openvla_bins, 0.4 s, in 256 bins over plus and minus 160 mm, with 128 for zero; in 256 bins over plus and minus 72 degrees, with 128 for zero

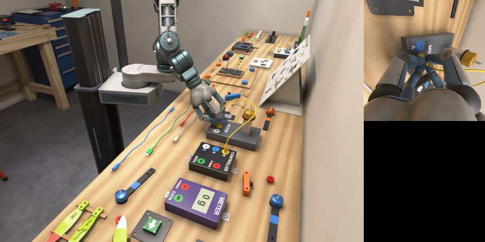R 139 -5 928, 55 81 23, 24 11 -96, 5, tips 0 -9 153, 17 0 156, 0 14 155, -7 0 153. Base. Camera 570, 1 -84 -55

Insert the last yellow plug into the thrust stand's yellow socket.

128 136 133 128 128 128 1 128 128 128 128 128 128 128 128 128 128 128 128 128 128 128
